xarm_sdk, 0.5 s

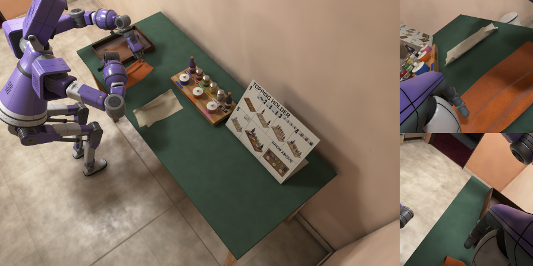R 365 -105 43, 1 -3 -100, 0 100 -3, 22, tips 15 21 125, 15 73 125, 6 44 74, -10 40 66. L 555 -94 43, 0 -6 -100, 0 100 -6, 18, tips 15 -24 124, 15 -70 125, 6 -43 74, -10 -40 66. Base. Camera 53 -1395 1367, 31 42 -85, 79 -61 -1
right.set_servo_cartesian([365.0, -105.2, 43.0, -178.1, 0.3, -179.9])
right.set_gripper_position(198)
right.move_thumb(14.8, 21.0, 124.6)
right.move_index(15.1, 73.0, 125.1)
right.move_middle(6.4, 43.6, 74.2)
right.move_ring(-9.9, 40.2, 66.0)
left.set_servo_cartesian([555.4, -94.4, 42.6, -176.5, -0.3, 179.9])
left.set_gripper_position(156)
left.move_thumb(15.2, -24.0, 124.0)
left.move_index(15.3, -70.0, 125.0)
left.move_middle(6.3, -43.4, 73.5)
left.move_ring(-10.1, -40.3, 65.8)
base.move(0.0, 0.0, 0.0)

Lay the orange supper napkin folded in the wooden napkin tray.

right.set_servo_cartesian([365.0, -105.1, 20.9, -177.9, 0.2, -179.7])
right.set_gripper_position(196)
right.move_thumb(14.9, 20.7, 124.6)
right.move_index(15.0, 73.3, 125.1)
right.move_middle(6.3, 43.6, 73.4)
right.move_ring(-9.9, 40.4, 66.0)
left.set_servo_cartesian([555.3, -94.4, 20.9, -176.2, -0.2, 180.0])
left.set_gripper_position(171)
left.move_thumb(15.2, -22.5, 124.2)
left.move_index(15.2, -71.1, 125.1)
left.move_middle(6.4, -43.6, 73.4)
left.move_ring(-10.1, -40.1, 65.2)
base.move(0.0, -0.2, 0.0)
